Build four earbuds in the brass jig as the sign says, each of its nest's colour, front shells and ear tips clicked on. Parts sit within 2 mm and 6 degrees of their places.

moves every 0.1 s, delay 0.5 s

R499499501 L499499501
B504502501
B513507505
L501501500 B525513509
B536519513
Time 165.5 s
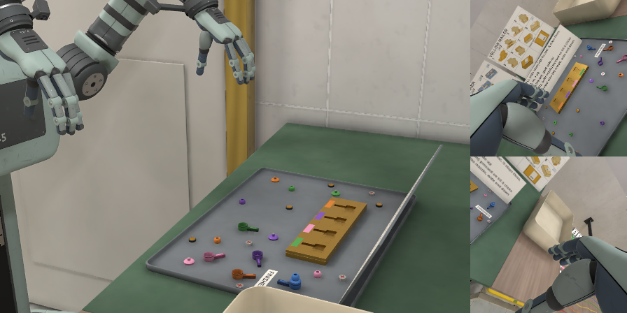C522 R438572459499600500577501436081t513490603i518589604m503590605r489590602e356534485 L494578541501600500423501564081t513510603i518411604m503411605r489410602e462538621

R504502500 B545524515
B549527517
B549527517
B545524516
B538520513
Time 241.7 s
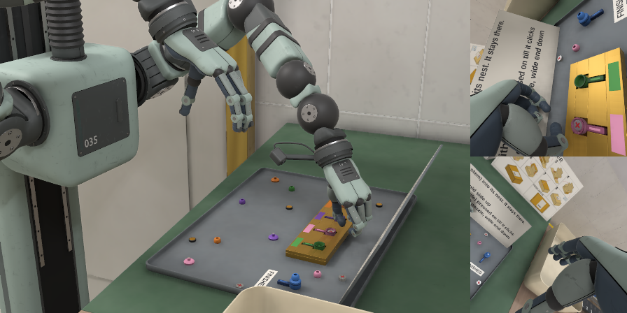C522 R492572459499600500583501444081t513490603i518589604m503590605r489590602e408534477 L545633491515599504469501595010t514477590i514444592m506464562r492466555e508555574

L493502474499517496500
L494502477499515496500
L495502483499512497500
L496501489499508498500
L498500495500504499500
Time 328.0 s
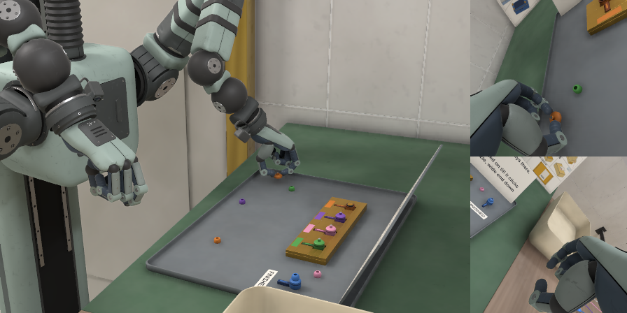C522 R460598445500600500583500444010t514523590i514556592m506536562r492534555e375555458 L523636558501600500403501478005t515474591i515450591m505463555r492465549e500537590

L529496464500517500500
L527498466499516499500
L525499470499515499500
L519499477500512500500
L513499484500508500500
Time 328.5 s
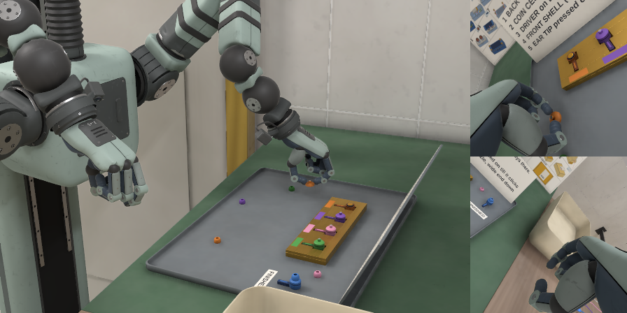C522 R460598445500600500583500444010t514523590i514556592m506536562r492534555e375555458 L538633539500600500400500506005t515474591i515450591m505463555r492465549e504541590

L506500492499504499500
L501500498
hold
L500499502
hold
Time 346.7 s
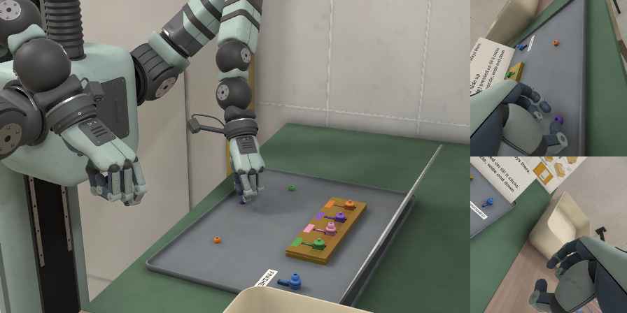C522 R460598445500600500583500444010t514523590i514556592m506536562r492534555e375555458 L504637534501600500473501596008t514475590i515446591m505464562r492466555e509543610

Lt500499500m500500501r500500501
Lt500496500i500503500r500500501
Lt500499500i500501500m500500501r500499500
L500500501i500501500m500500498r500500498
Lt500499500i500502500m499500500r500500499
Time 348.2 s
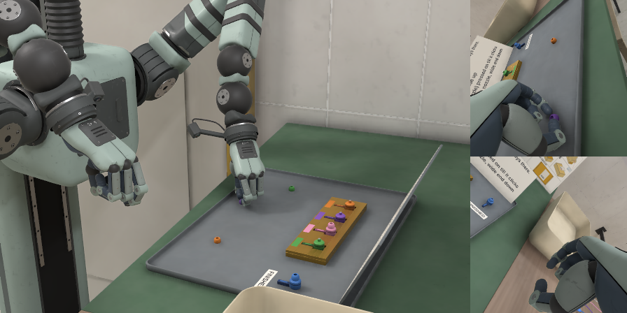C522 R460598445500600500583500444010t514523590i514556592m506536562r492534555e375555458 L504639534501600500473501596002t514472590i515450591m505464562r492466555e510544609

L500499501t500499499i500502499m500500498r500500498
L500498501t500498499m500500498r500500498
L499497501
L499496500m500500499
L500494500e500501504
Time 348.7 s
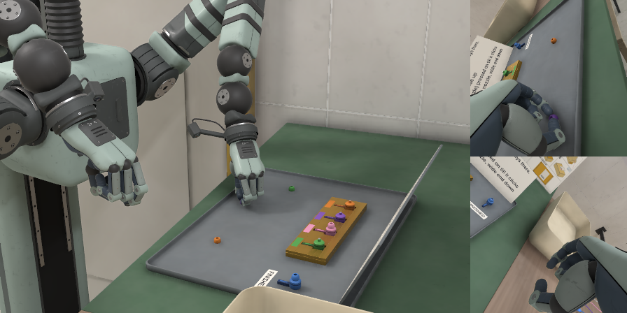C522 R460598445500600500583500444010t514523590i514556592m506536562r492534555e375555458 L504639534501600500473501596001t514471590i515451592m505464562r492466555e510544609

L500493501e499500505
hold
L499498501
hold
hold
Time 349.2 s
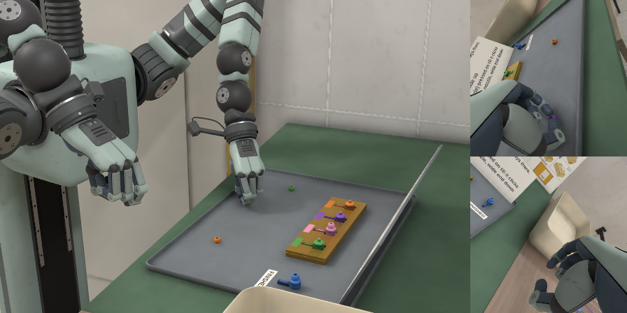C522 R460598445500600500583500444010t514523590i514556592m506536562r492534555e375555458 L504638534501600500473501596001t514471590i515451592m505463560r492466553e509543610

L508497496500499500500
L518495490500497500500
L529493484500495500500
L536492480500493500500
L539492478500493500500
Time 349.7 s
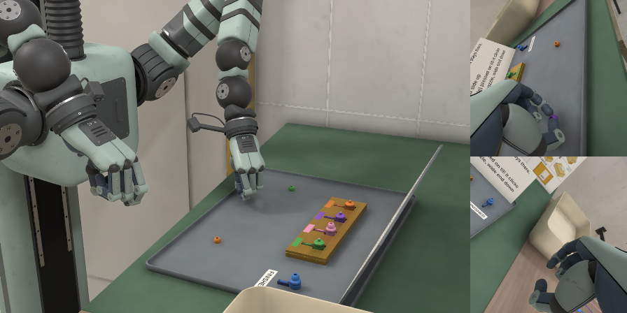C522 R460598445500600500583500444010t514523590i514556592m506536562r492534555e375555458 L504636533501600500473501596001t514471590i515451592m505463559r492466553e509543611

L539492478500493500500
L540493478500493499500
L539495478499493499500
L537497479499493500500
L534498482500494500500
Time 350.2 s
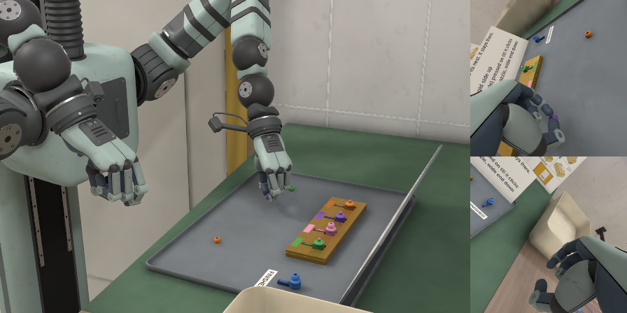C522 R461598445500600500583500444010t514523590i514556592m506536562r492534555e375555458 L518633525501600500465500594001t514471590i515451592m505463559r492466553e509543607

L526498486500495499500
L518499490500496499500
L508499496
hold
L499499501499500500500
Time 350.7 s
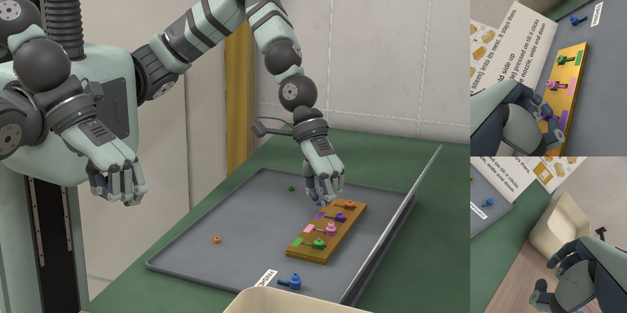C522 R461598445500600500583500444010t514523590i514556592m506536562r492534555e375555458 L539630512500600500454500589001t514471590i515451592m505463559r492466553e511547596

hold
L500500501
L500502501
L499504502
L500503502
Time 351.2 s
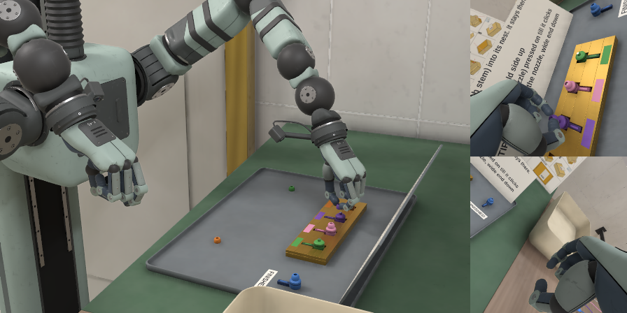C522 R460598445500600500583500444010t514523590i514556592m506536562r492534555e375555458 L545630508501600500450500586001t514471590i515451592m505463559r492466553e512549590

L501502501
L501501500
L501501500
L501502501
L500502501e504505500
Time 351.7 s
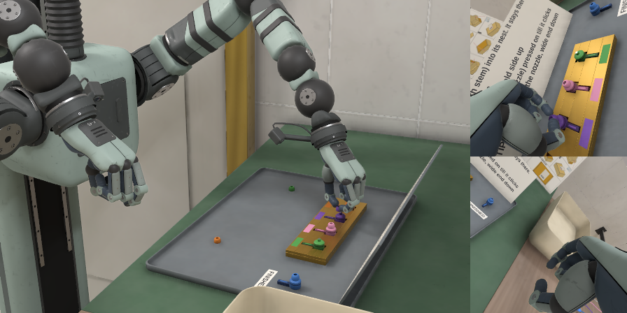C522 R460598445500600500583500444010t514523590i514556592m506536562r492534555e375555458 L545631509501600500450501586001t514471590i515451592m505463559r492466553e512550590

L499501501
hold
hold
hold
L500500501500499500500t501499500i500501500
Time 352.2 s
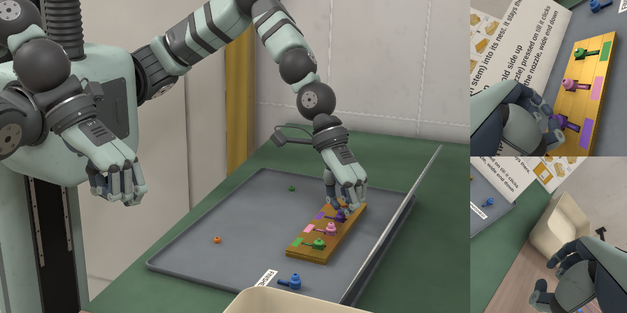C522 R460598445500600500583500444010t514523590i514556592m506536562r492534555e375555458 L546632508501600500450501586001t514471590i515451592m505463559r492466553e513551590

Lt501500500i500501500
Lt500501500i500499500
hold
Lt500502500i500498500
Lt500503500i500497500
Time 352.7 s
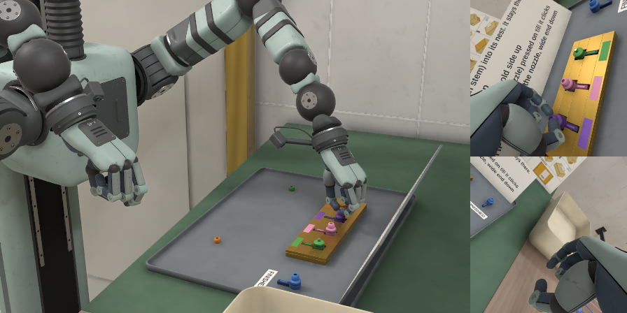C522 R460598445500600500583500444010t514523590i514556592m506536562r492534555e375555458 L546633508501600500450501586001t514471590i515451592m505463559r492466553e514552590

L500497502i499496500m500500502r500500502
L500496502500501500500t500497500i500502500m500500503r500500503
L501495502t500495500i500505500
L501495501t500495500
Lt500496500i501506500
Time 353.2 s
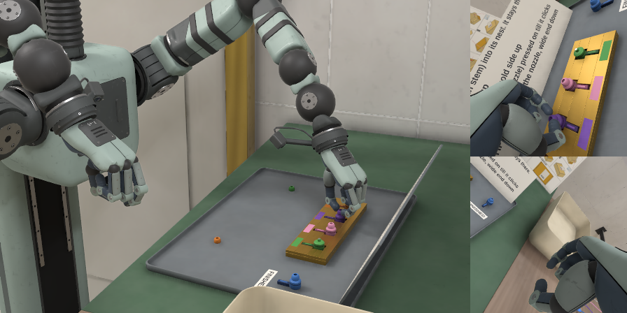C522 R460598445500600500583500444010t514523590i514556592m506536562r492534555e375555458 L546633508501600500449501586003t514473590i515450592m505463559r492466553e513552590

Li501505499
Lt500498500i501505499
Lt500497500
L500502502t500496500
L500506502t500498500i499500500
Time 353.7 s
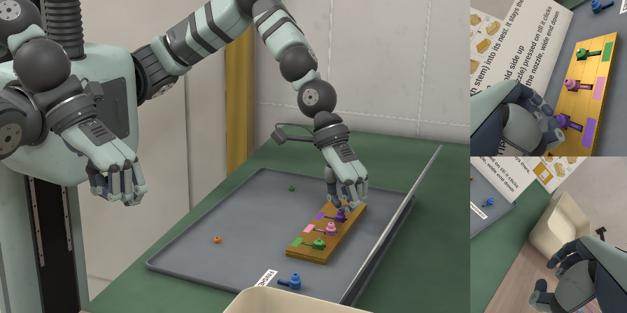C522 R460598445500600500583500444010t514523590i514556592m506536562r492534555e375555458 L546631508501600500450501586000t514469590i515452592m505464562r492466556e513551590

L499510503t500498498i500503498m500500499r500500499
L499513505t502491494i502510494m500500498r500500498
L499517505t503484490i503516489m500500497r500500497
L499520506t504481487i504518487m500500497
L499522507t504481488m500500497r500500498
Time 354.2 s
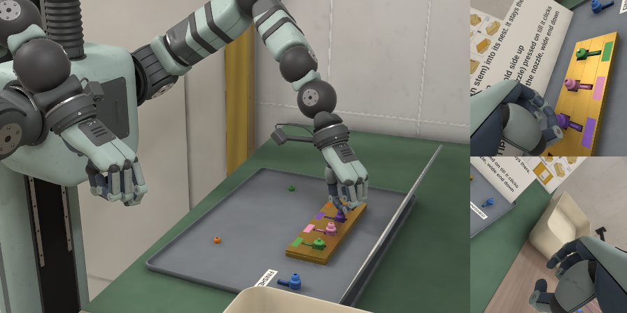C522 R460598445500600500583500444010t514523590i514556592m506536562r492534555e375555458 L546632508501600500450501586000t514466591i516457592m505463562r492466556e513551590

L499524507m500500497r500500498
Lr500500498
L499522506m500500497r500500498
L500515504r500500498
L501507502t504482489i504517489
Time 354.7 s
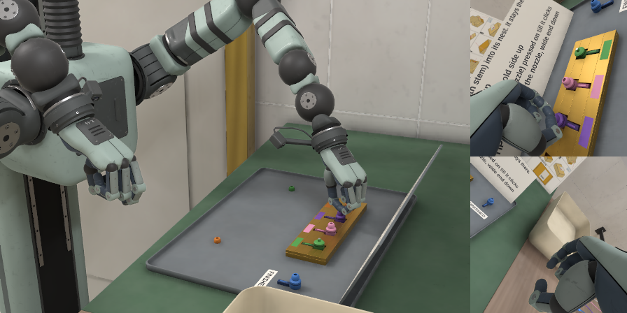C522 R460598445501600500583499444010t514523590i514556592m506536562r492534555e375555458 L546633509502600497450504586000t514466588i517457589m505463559r492466553e514552591

L501502501t502488494i502510494m500500501r500500501
L501497500t501502500i500496500m500500504r500500504
L500493500t500512501i498485501r500501505
L499491500t500513502i498484502r500500504
L498493501m500500505
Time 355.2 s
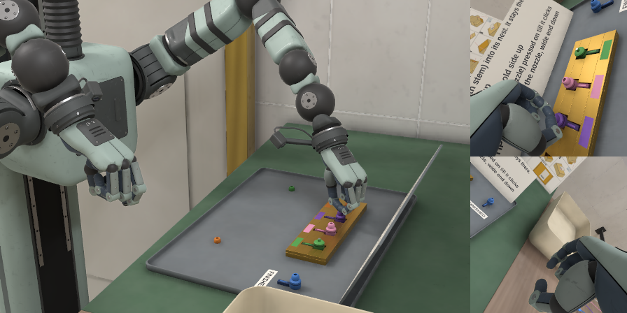C522 R460598445500600500583500444010t514523590i514556592m506536562r492534555e376555458 L546632509501600498450502586000t514466589i517458589m505463555r492466550e514552591

hold
Lt500502500r500500501
hold
L499499503t500498500i500502500
L495499511500497500500t500498499i500502499m500500499
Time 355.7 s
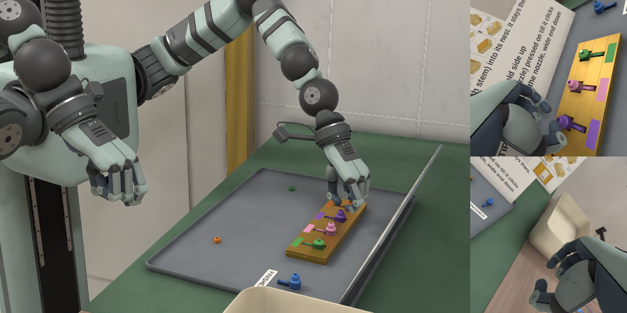C522 R461598445500600500583500444010t514523590i514556592m506536562r492534555e375555458 L547630508501600500450501586010t514476590i515444591m505463559r492466555e513551590

L490499522500493500500t501494498i501506498m500500498r500500498
L484501535500489500500t500500499i500501500m499500500r500500499
L479503545500486500500t500497499i500504499m500500499
L477505549500485500500t500502501i500499501m500500501r500500501
L477507548500485500500i500499501e495493529
L479509545500486500500
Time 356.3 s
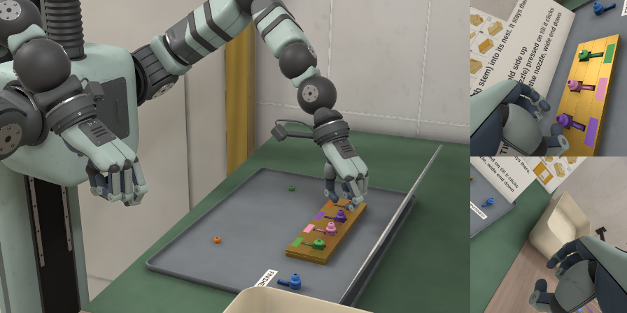C522 R461598445500600500583500444010t514523590i514556592m506536562r492534555e375555458 L546630510501600500448501586012t514477591i514443592m505463563r492466556e512549592

L481510541500487500500
L485508532500490500500
L489505522500493500500
L494503512
L498501504501499501500
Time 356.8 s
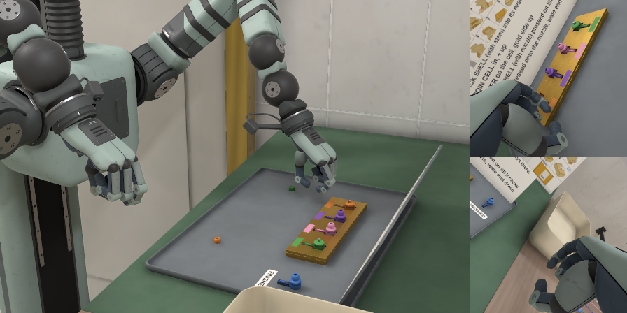C522 R460598445500600500583500444010t514523590i514556592m506536562r492534555e375555458 L536632533501600499428501570009t515476590i515445591m505464562r492466555e509543607

hold
hold
hold
hold
L500503501t500497500i500503500
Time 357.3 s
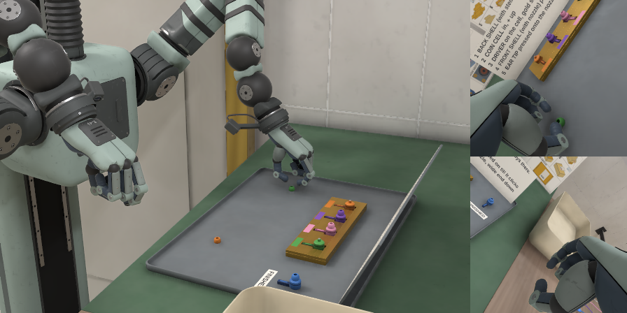C522 R460598445500600500583500444010t514523590i514556592m506536562r492534555e375555458 L529636548502600499418502557010t515477590i515445592m505463562r492466555e507541614

L500505501t500498500i500502499m500500499r500500499
L500506501t500499500i500501500m499500500r500500501
L500505501i500501500m500500501r500500501
L499503501i500502500m500500499r500500499
L499501501t500499500i500501500m501500500r500500499
Li500502499m500500499
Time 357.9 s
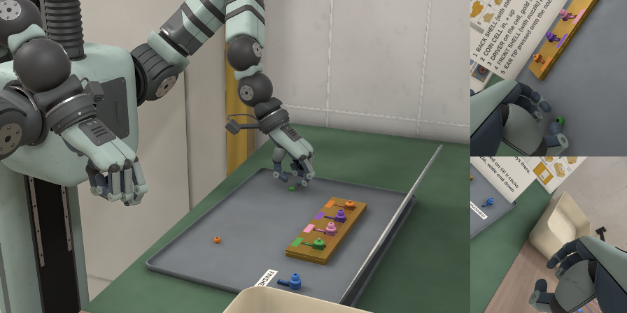C522 R460598445500600500583500444010t514523590i514556592m506536562r492534555e375555458 L529636548501600500418501557009t515476590i515445592m505463562r492466555e507542613

Li500501500m500500501r500500501
Lt500496500i500503500
Lt500499500i500501500m500499500r500499500
Li500501499m500500498r500500498
Lt500499500i500501500m500500501r499500500
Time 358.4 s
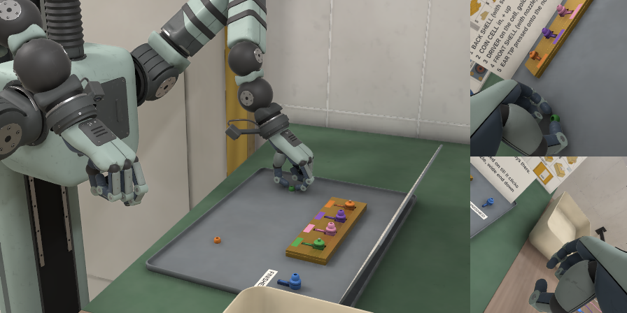C522 R460598445500600500583500444010t514523590i514556592m506536562r492534555e375555458 L529639548501600500418501557006t515474590i515448591m505464562r492466555e508543612

Lt500500499i500501500m500500501r500501500
Li500501500m500500499r500500499
Lt500498500i500501500m500500501r500500501
Lt500499500m500500499r500499500
Lt500500501m500500501r500500501
Lt500497500i500502500
Lt500499500m499500500
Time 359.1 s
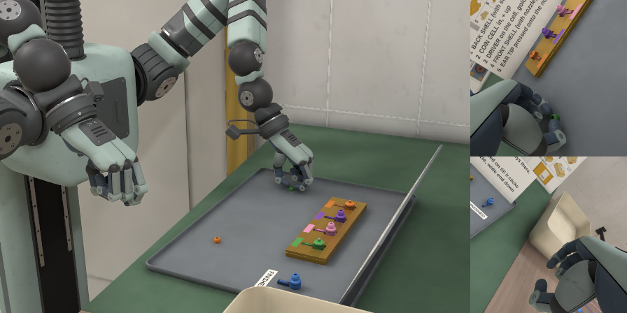C522 R460598445500600500583500444010t514523590i514556592m506536562r492534555e375555458 L529639548501600500418501557003t515472590i515450591m505464562r491466555e508543612

Li500501500m500500501
Li500502499m500500499
Lt500499499r500500498
Lm500500498
L499499501t500500501i500500501m500500501r500500501
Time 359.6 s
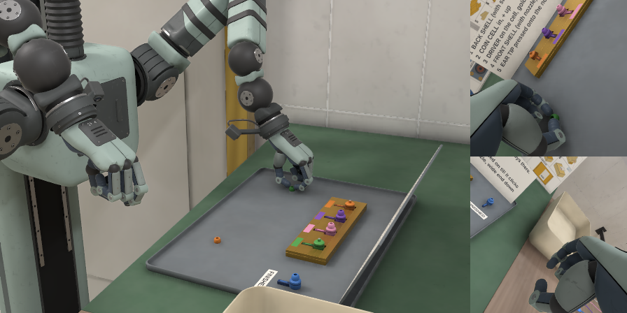C522 R460598445500600500583500444010t514523590i514556592m506536562r492534555e375555458 L529638548501600500418501557001t515471590i515451592m505464562r491466555e508543612

Lt500499500i500501500r500500501
Lm500499500r500499500
Lt500500501i500498500m500499501r500500501
Lt500504500i499494500m500500501r500500501
Lt500508500i499491500
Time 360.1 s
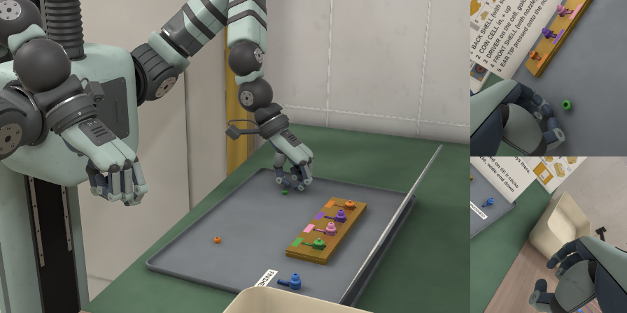C522 R460598445500600500583500444010t514523590i514556592m506536562r492534555e375555458 L529638548501600500418501557000t515470590i515453591m505464561r492466554e508543612

Lt500509500i499491500
Lt499507500
hold
hold
L500496501
L500492501
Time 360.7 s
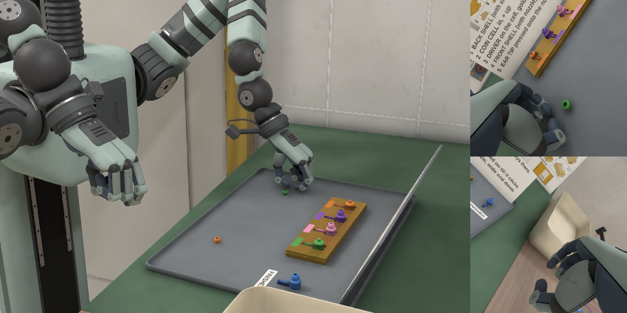C522 R460598445500600500583500444010t514523590i514556592m506536562r492534555e375555458 L529638548501600500418501557005t515473590i515448591m505464563r492466556e508543612

L499492501
hold
hold
hold
hold
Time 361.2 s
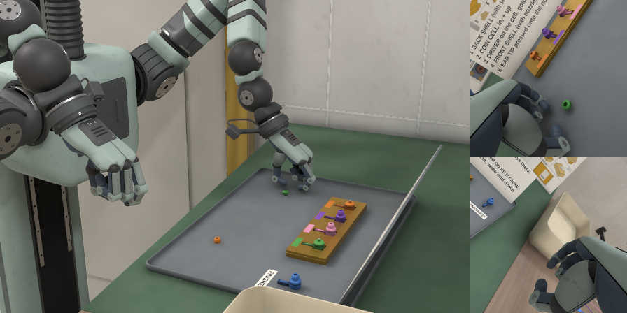C522 R461598445500600500583500444010t514523590i514556592m506536562r492534555e375555458 L529638548501600500418501557014t514480590i514442592m505464563r492466556e508542613

L499499499503500498500i500501500
L498498497506501495500t500499500
L496498495510502493500t501496499i501504498m500500498r500500499
L495498495512502491500t501500500i500501500m500500499r500501500
L495499494513502490500t500497499i500504499r500500499
L495499494514502490500t500500501i500499501m500500501r500500501
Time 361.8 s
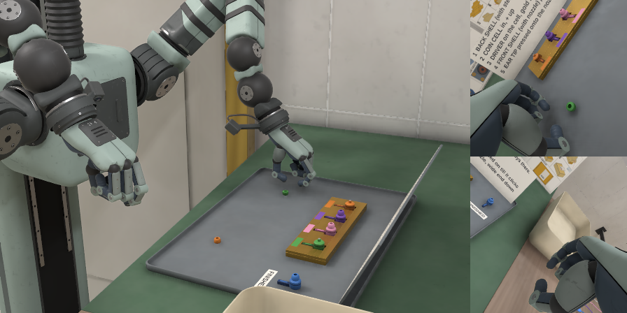C522 R461598445500600500583500444010t514523590i514556592m506536562r492534555e375555458 L529636548501600500418501557014t514480590i514442592m505464563r492466556e507541614

L495499495514502490500t500500501i500499501
L495499495513502490500
L495500495513502490500
L495501495513502490500
L496502495512501490500r500500499
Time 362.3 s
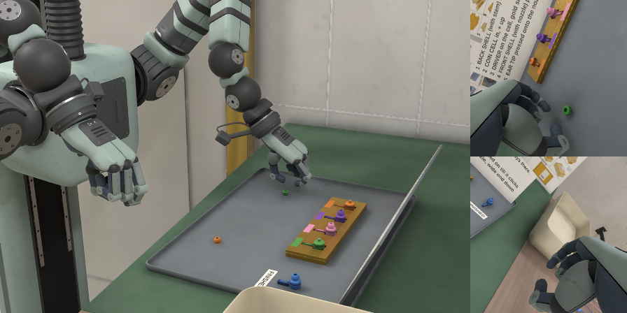C522 R460598445500600500583500444010t514523590i514556592m506536562r492534555e375555458 L527635546515597518420501560011t514478590i515444591m505464561r492467555e500536595

L496501495511501491500
L497501497508501493500e491511478
L498501498506501495500
Le501506493
L499500501
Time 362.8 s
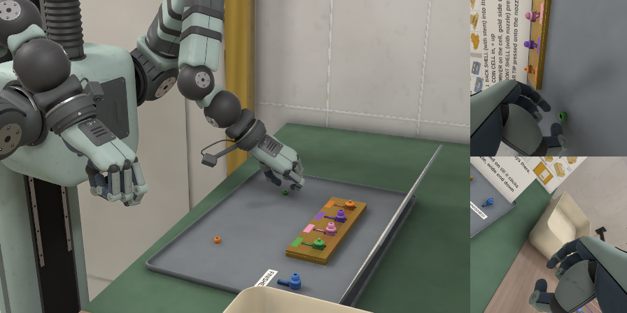C522 R460598445500600500583500444010t514523590i514556592m506536562r492534555e375555458 L525635543533585540422501563011t514478591i515444592m505464562r492466556e487536572

hold
hold
hold
hold
hold
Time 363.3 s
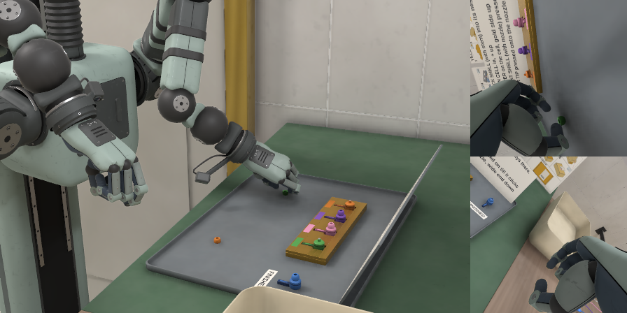C522 R460598445500600500583500444010t514523590i514556592m506536562r492534555e375554458 L524636541543574551423501564012t514478591i515444592m505464562r492466555e482541562

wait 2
L501502503
L502504505500501500500
L502505505
L502505505
L502504504
L502503504
hold
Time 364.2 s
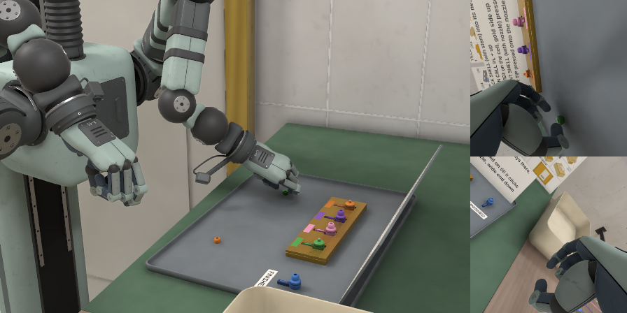C522 R460598445500600500583500444010t514523590i514556592m506536562r492534555e375554458 L524636542543574551423501564012t514478591i515444592m505464562r492466555e482541562

hold
Lt500498500i500502500
Lt500495500i500505500
Li500505500
Li501505500
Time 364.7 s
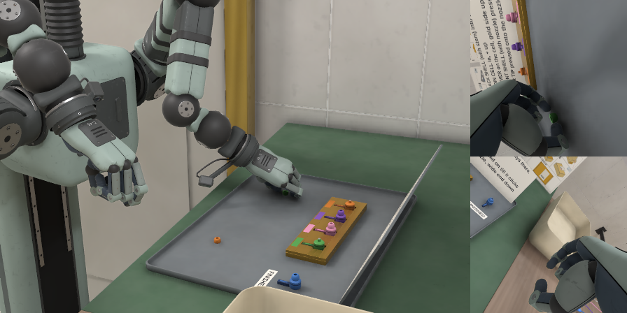C522 R460598445500600500583500444010t514523590i514556592m506536562r492534555e375554458 L526639543544574551424501565012t514478591i515444592m505464562r492466555e484543561

Lt500498500i501505500
Li501505500
Lt500498500i500506500
Lt500501499i500501499
Lm500500499r500500499
L500498501m500500498
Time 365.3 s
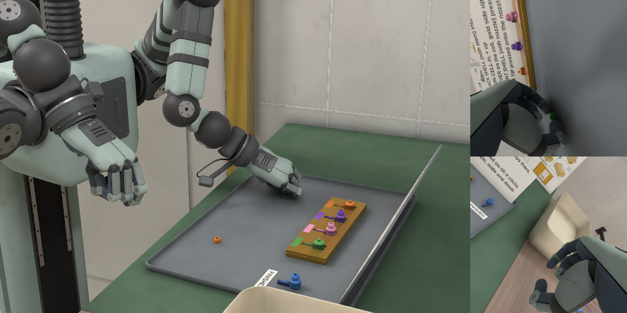C522 R460598445500600500583500444010t514523590i514556592m506536562r492534555e375554458 L526639543544574551424501565005t514473591i515448592m505464562r492466555e484543561

L500496501t500498499i500503499r500500499
L500496501497499502500r500500499
L499498501494498505500
L500499502490497508500
L500500502487496509500
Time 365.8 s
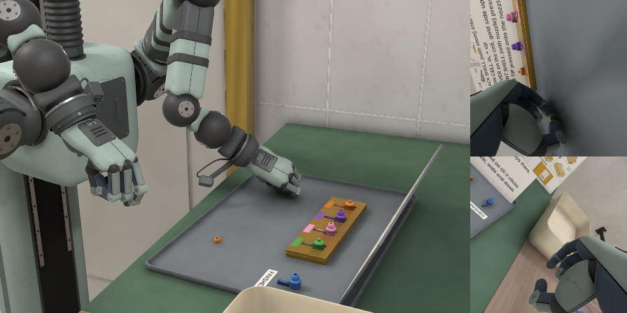C522 R460598445500600500583500444010t514523590i514556592m506536562r492534555e375554458 L526639543544574551424501565003t514474590i515452592m505464562r492466555e484543561

L500500502486495510500
L500500502486495510500
L500499501485495510500
L500500502485495510500
L500500502485495510500
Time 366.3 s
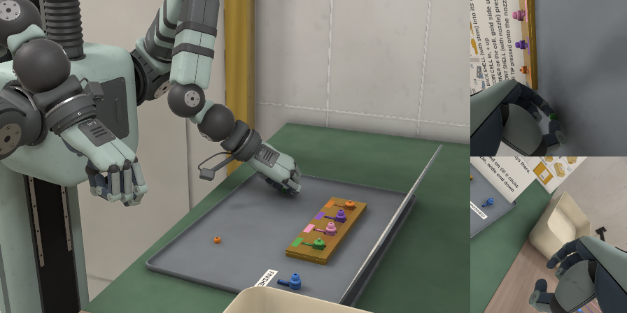C522 R460598445500600500583500444010t514523590i514556592m506536562r492534555e375554458 L526638543537581545422501563002t514473590i515453592m506464560r492466554e487540567

L500500502485496509500
L500500502485496509500e519508536
L500500502485495508500
L500500502485495508500
L499500502484496508500
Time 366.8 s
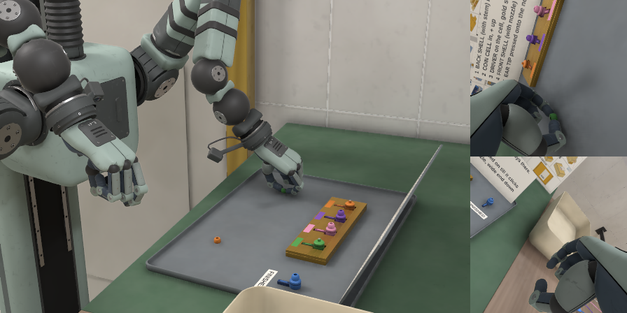C522 R460598445500600500583500444010t514523590i514556592m506536562r492534555e375555458 L525638543517596524416501555002t514473590i515453592m506464560r492466554e498537584

L499500501484496508500
L500500502484495508500
L500500502484495507500
L499500501484495506500
L499501501485496506500
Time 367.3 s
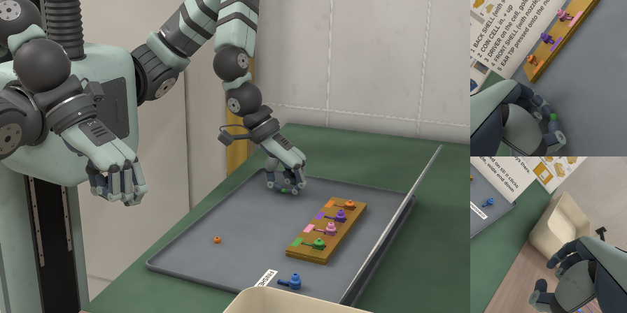C522 R460598445500600500583500444010t514523590i514556592m506536562r492534555e375555458 L525638543499600496412501547002t514473590i515453592m506464560r492466554e507541603

L500501501486496506500
L500500501489497504500
L499499501493498502500
L499501501496499501500
L499502500
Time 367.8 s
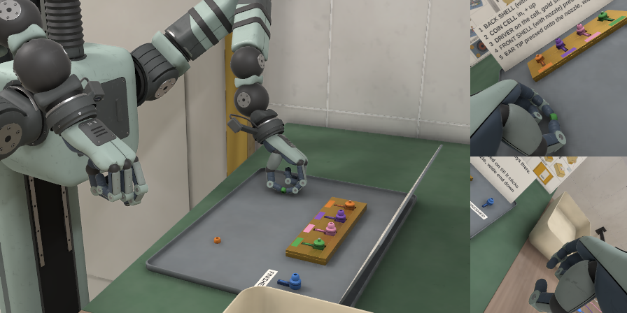C522 R461598445500600500583500444010t514523590i514556592m506536562r492534555e375555458 L525638542487593466408501539002t514473590i515453592m506464560r492466554e513551622

hold
L499500500
L499500501
L499500501
hold
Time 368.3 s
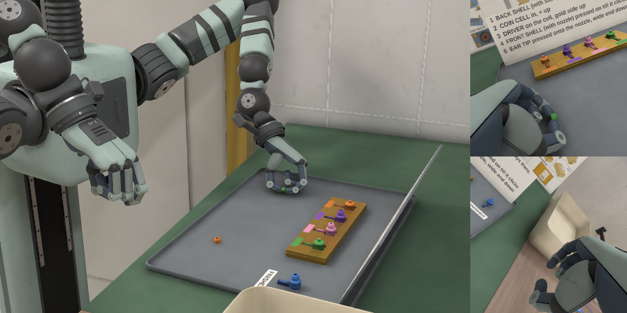C522 R461598445500600500583500444010t514523590i514556592m506536562r492534555e375555458 L525639542483585450406501534002t514473590i515453592m506464560r492466554e515560633

hold
hold
hold
L499499500
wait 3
L500500500500501500500t500499500i500501500
Lt501500500i500501500
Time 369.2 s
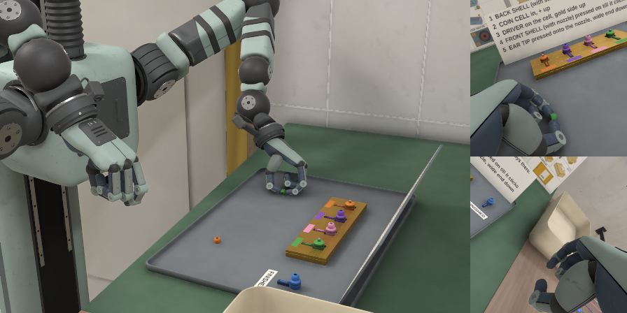C522 R461598445500600500583500444010t514523590i514556592m506536562r492534555e375555458 L525639542483585450406501534002t514473590i515453592m506464560r492466554e516561633

L499500501500501500500t500501500i500499500
L499499501
Lt500501500i500498500
Lt500502500
L499497500t499505500i499495500e501503502
L499494501t500504500i499493499m500500501r500500501e498498501
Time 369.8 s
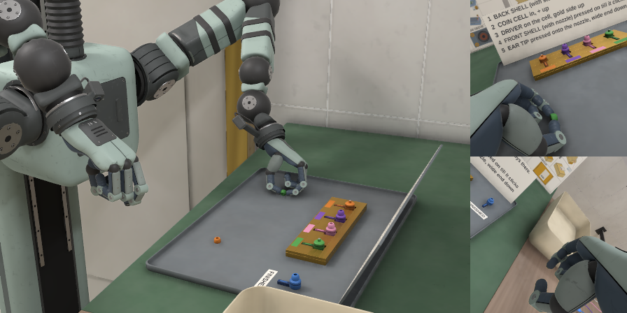C522 R461598445500600500583500444010t514523590i514556592m506536562r492534555e375555458 L525639541482585450406501535003t515474590i515453592m506464560r492466554e516561633

L499495501503501499500t500501500e498491494
L500497500507502498500i500497500m500500502e498486486
L500497500510503496500t500498500r500500501
L500497500513503495500
L500496500514504494500
